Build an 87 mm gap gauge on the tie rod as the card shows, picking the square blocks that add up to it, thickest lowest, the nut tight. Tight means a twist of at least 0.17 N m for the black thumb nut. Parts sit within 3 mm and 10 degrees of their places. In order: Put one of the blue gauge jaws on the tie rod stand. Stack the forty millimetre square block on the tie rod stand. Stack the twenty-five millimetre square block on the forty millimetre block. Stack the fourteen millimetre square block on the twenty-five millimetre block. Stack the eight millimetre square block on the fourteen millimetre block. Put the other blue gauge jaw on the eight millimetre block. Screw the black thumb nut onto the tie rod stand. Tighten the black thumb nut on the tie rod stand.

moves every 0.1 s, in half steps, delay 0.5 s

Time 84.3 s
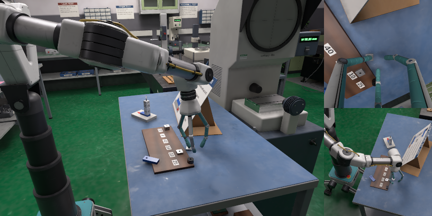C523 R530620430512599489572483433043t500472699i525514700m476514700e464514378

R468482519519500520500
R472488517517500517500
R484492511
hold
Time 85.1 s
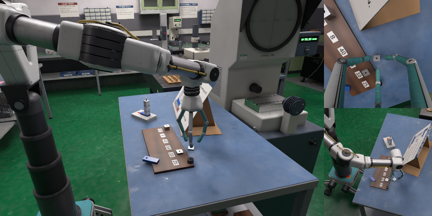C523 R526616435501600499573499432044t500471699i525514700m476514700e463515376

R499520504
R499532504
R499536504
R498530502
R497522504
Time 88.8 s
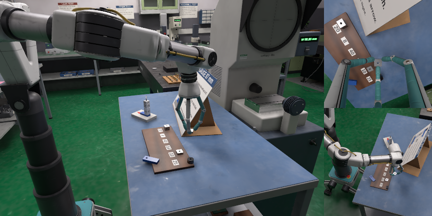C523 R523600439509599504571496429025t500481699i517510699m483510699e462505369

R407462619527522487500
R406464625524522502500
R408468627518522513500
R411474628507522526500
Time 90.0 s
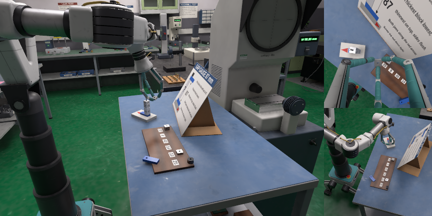C523 R483585495518598511537504407025t500481699i517510699m483510699e468503396

hold
hold
hold
R502500513500502500500
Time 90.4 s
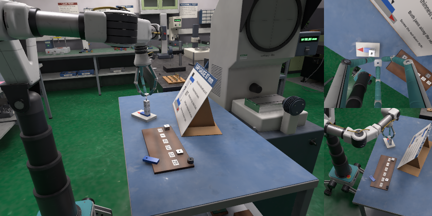C523 R475586506503600502531501405025t500481699i517510699m483510699e466505416

R504502523500504500500
R507506530
R505508527
R503508519
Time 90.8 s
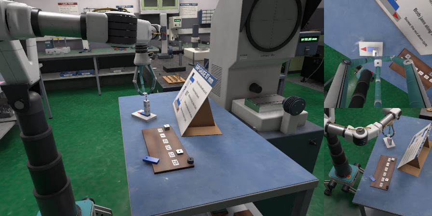C523 R474586507501600501531501405025t500481699i517510699m483510699e466506418

R500508510
R499508504
R500508502
R498508502
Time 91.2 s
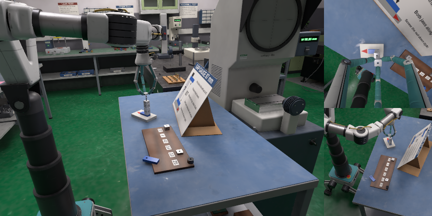C523 R475587511501600501529501404025t500481699i517510699m483510699e465506422

R498508502
hold
hold
hold
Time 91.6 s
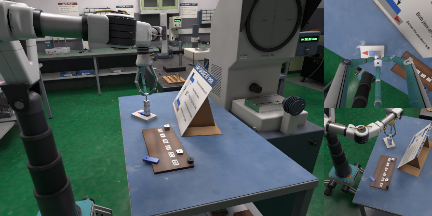C523 R476588512501600501529501404025t500481699i517510699m483510699e465507423

hold
R498504502498502500500
R498512502m504497498
R495516503
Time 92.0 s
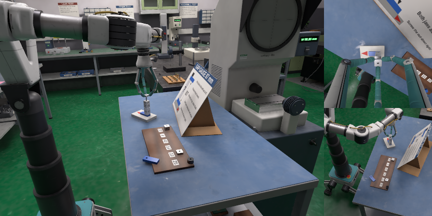C523 R476589512501600501529501404025t500481699i517510699m483510699e465508423

R495516503
R498514502
R498512502
hold
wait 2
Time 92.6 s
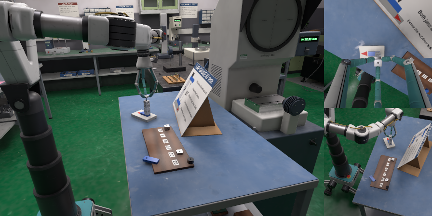C523 R476592512501600500528500404025t500481700i517510699m483509699e464509424

hold
R498502502500498500500
R498508502500496500500
R498510502
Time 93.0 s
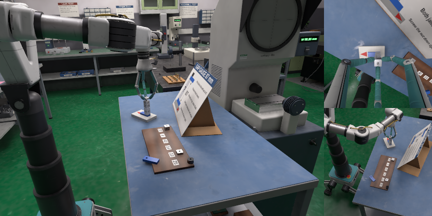C523 R476594512501600500528500404025t500481700i517510699m483509699e464510424

R498510502t500504499i496497499m503498500
R498506502t500501500i499499500m501499500
Rt500499500i501500500m499500500
Rt500499500i501500500
Rt500498500i502501500m498501500
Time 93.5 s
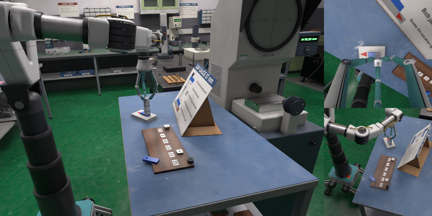C523 R476595512501600500530500405025t500481700i517510699m483509699e464510424

Rt500497500i502501500
Rt500496500i503502500m497502500
hold
Rt500498500
hold
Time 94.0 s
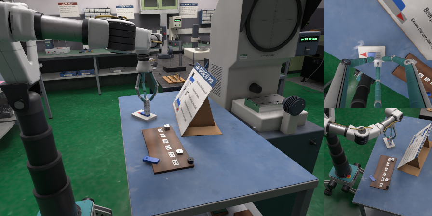C523 R476596512501600500530500405030t500479700i519511700m481510699e464511424

hold
hold
R498484502
R498466500
R496432497
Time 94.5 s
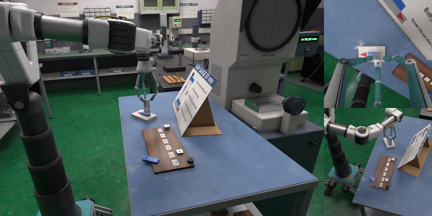C523 R476596512501600500530500405037t500475700i522513700m479512699e464511424

R496412489503504496500
R497424459510514488500
R497458426518526479500t500498500i502501500m498502500
R498492400525534474500t500497500i503502500m497502500
R498512390529536473500
R497522384531538473500
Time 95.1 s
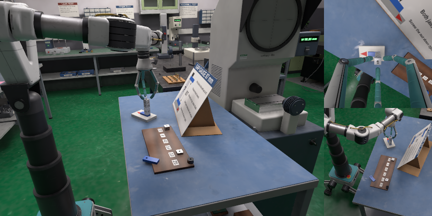C523 R476589512501600500530500404037t500475700i522513700m479512699e465506423

R496528379531540477500
R495530369528544483500
R499534362525548488500
R502534356517552495500e449522355
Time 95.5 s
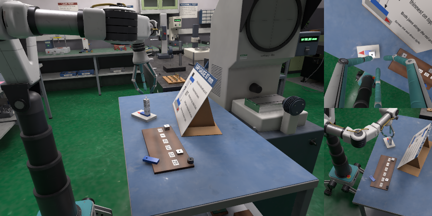C523 R477582500514598510516508402042t500473700i524514700m476514699e468503401

R504536354512552502500e445512370
R506536357506552511500
R508540359503552519500
R509542363499550528500
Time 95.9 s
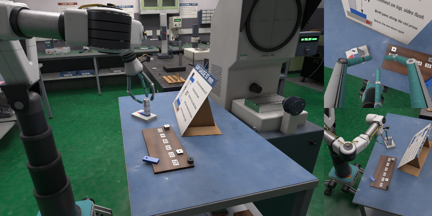C523 R478587480531593522494525403043t500472700i524514700m476514699e464507373

R512544370496548534500
R512544378493544537500
R512544388491542539500
R510542398489538537500
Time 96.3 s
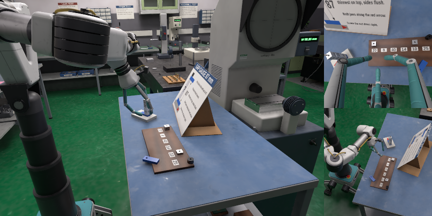C523 R479593455535592519465531412043t500472700i524514700m476514699e454509352

R510538410490534533500e482502478
R507530430491526525500
R505518452493518517500
R500508476496510509500
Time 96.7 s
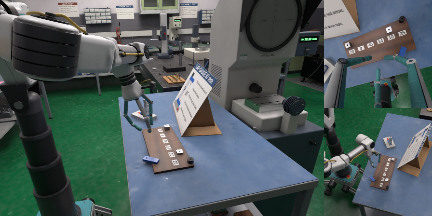C523 R481602432520597509437520425043t500472700i524514700m476514699e446511341

hold
R498500498
hold
hold
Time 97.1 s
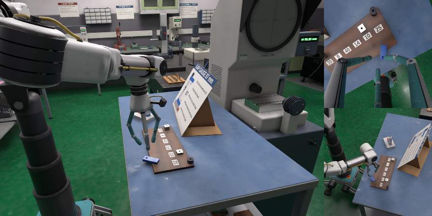C523 R481608416503600501422503437043t500472700i524514700m476514699e443511338

hold
R497514504
R497530504
R495548503
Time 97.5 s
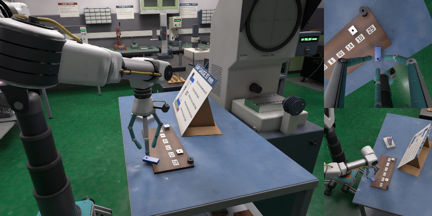C523 R482609414500600500420500440043t500472700i524514700m476514699e443511338

R497554504
R497548504
R498534502
R498518502
hold
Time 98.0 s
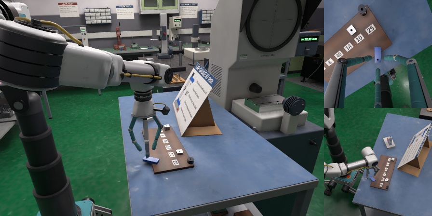C523 R482613414500600500420500440043t500472700i524514700m476514699e443513339

hold
Rt500503500i497498500m502499500
Rt500505500i495497500m504498500
Rt500505500m504498500
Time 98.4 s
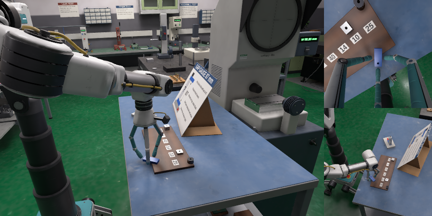C523 R481621414500600500420500440043t500472700i524514700m476514699e444516340

Rt500505500i495497500m504498500
Rt500505500i495497500m504498500
Rt500505500i495497500m504498500
Rt500505500i500500499m500499500
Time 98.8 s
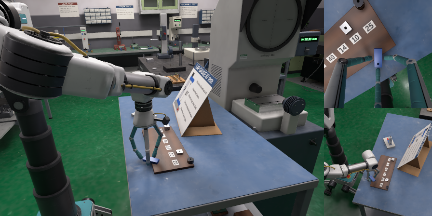C523 R482621414501600500420501440038t500474700i522513700m477513699e444516340

Rt500505500m499500500
Rt500504499i493496498m506497499
Rt500507497i487492496m511494496
Rt500510496i482489494m516491494
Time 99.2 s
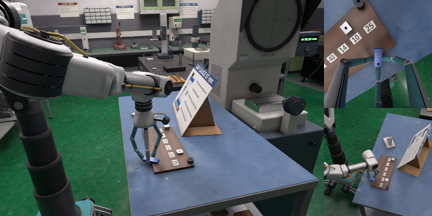C523 R482621414501600501420501440028t500479700i517510700m481511700e444516340

Ri484490495m514493495
Ri485491495
Rt500510497i486491495
hold
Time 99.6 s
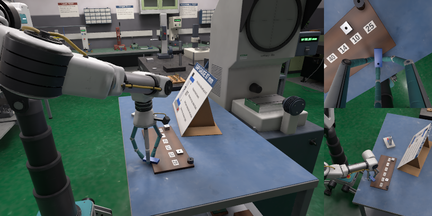C523 R481621414501600501420501440026t500481699i516510699m482510700e444516340

hold
R498490502
R498480502i487489495
R498458502t500507499i491492497m509497498
R497436504
R496408509500492498500t500507498
